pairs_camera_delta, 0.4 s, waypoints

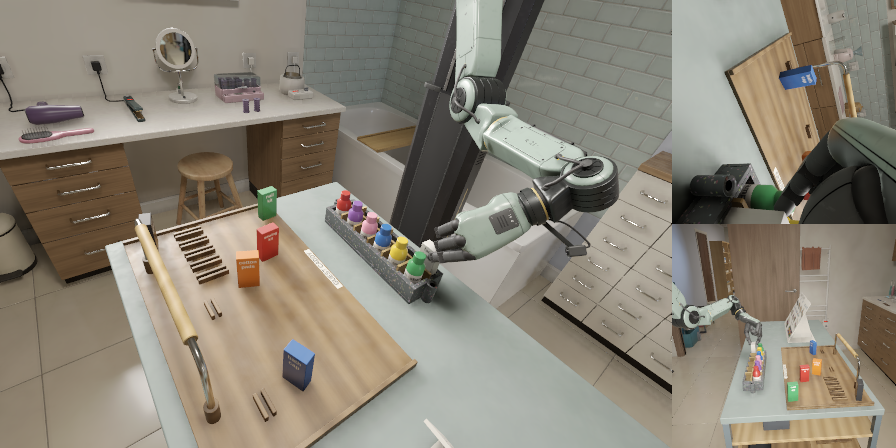R 207 55 660, -45 29 85, -81 28 -52, 7, tips 21 38 149, 21 75 150, 8 54 76, -14 51 67. Base. Camera 527, 12 -79 -61

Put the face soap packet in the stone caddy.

position x=-1 y=+14 z=+11 rotation rx=-0.1 ry=+0.0 rz=-0.1 grip=-7 thumb thumb_x=+1 thumb_y=+9 thumb_z=-2 index index_x=+1 index_y=-9 index_z=-2 middle middle_x=+0 middle_y=-1 middle_z=+1 ring ring_x=+0 ring_y=-1 ring_z=+1 | base forward=+0 left=+0 turn_left=+0.0
